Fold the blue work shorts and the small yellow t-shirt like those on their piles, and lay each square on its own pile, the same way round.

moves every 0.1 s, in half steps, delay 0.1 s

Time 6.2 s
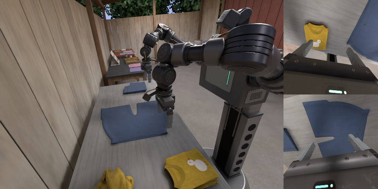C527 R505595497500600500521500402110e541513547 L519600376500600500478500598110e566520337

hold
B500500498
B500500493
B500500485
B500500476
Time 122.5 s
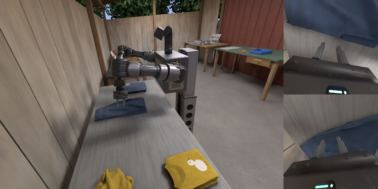C527 R436643549488599497597512519038e447551606 L447643484488599498597512519038e467550432

R575488547502500492500 L581488502500500492500e508472500
R570488543502500492506 L575488501502500492503e508482500
R563492539502500492500 L569492501502498492500
R554492534502500492503 L561492500500498492503
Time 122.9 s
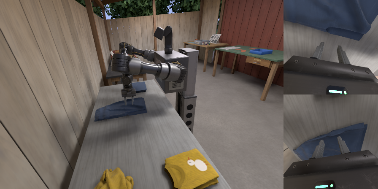C527 R452640559492600498598508520044e451546614 L465640485492600498598508519044e469543432

R546494527500500492500 L550492501500500494500
R537496522500500492503 L540494500500500494503
R526496517502500492500 L529496501502500492500
R518498510502500494500 L519498500
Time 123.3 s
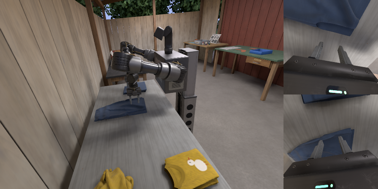C527 R462639565497600499598503520050e453545620 L476639485497600499598504520050e469541432

R510500503501500496500 L509500499501500496500
R504500501
hold
hold
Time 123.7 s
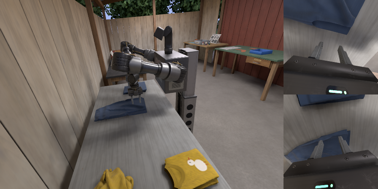C527 R464639566500600500598500520050e453544621 L478638485500600500598500520050e470542431

hold
B491500500
B476500500
B461500500
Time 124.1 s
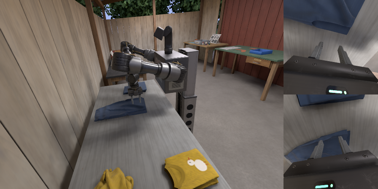C527 R465639566500600500598500520050e454544621 L479639485500600500598500520050e471542431

R512494502 B450500500
B445500500
B448500500
B458500500
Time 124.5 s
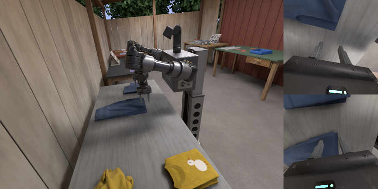C527 R485638569500600500598500520050e474544623 L499638487500600500598500520050e490542434

B472500500
B488500500
hold
hold
